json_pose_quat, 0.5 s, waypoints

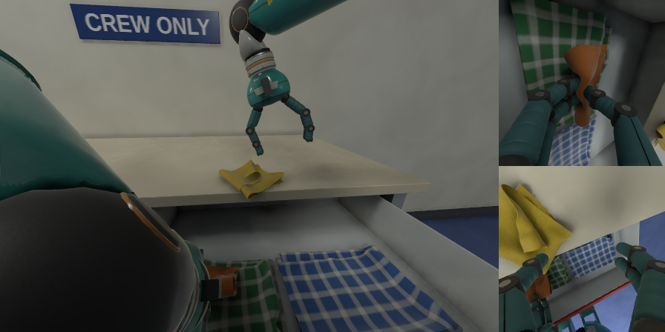R 559 -123 907, -8 -33 -94, -21 -92 33, 94, tips 0 -56 146, 12 55 147, -12 55 147. L 363 49 732, 55 0 -83, 83 0 55, 0, tips 0 9 147, 12 -6 147, -12 -5 148. Base. Head -6 20. Camera 193 -9 986, 93 -9 -34, -10 -99 0
{"right": {"position": [0.559, -0.123, 0.907], "rotation": [0.168, 0.979, -0.111, -0.020], "gripper": 0.094, "thumb": [0.000, -0.056, 0.146], "index": [0.012, 0.055, 0.147], "middle": [-0.012, 0.055, 0.147]}, "left": {"position": [0.363, 0.049, 0.732], "rotation": [0.202, 0.677, 0.677, 0.205], "gripper": 0.000, "thumb": [0.000, 0.009, 0.147], "index": [0.012, -0.006, 0.147], "middle": [-0.012, -0.005, 0.148]}, "base": [0.000, 0.000, 0.000], "head": [-0.101, 0.351]}

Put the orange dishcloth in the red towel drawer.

{"right": {"index": [0.012, 0.055, 0.146]}, "left": {"position": [0.331, 0.048, 0.703], "rotation": [0.127, 0.696, 0.695, 0.131], "thumb": [0.000, -0.004, 0.141], "index": [0.012, 0.003, 0.143], "middle": [-0.012, 0.007, 0.143]}, "head": [-0.102, 0.352]}
